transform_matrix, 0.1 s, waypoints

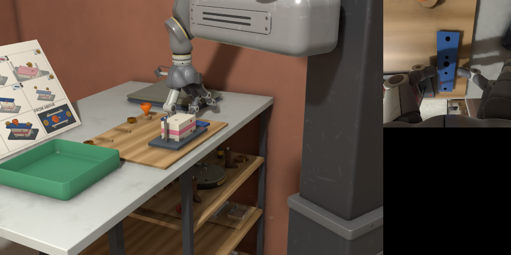R 653 -128 21, 0 0 -100, 38 -93 0, 43, tips 0 -34 158, 30 125 157, 0 32 160, -30 125 157. Base. Camera -502 586 470, 79 -51 -33, -55 -84 -3
matrix: 0.927 0.375 -0.002 0.653 0.375 -0.927 -0.002 -0.128 -0.003 0.001 -1.000 0.021; gripper: 0.043; thumb: 0.000 -0.034 0.158; index: 0.030 0.125 0.157; middle: 0.000 0.032 0.160; ring: -0.030 0.125 0.157
base: 0.000 0.000 0.000

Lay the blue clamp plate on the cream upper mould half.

matrix: 0.927 0.374 -0.001 0.653 0.374 -0.927 -0.003 -0.128 -0.001 0.002 -1.000 0.017; gripper: 0.044; middle: 0.000 0.033 0.159
base: 0.001 0.000 0.000
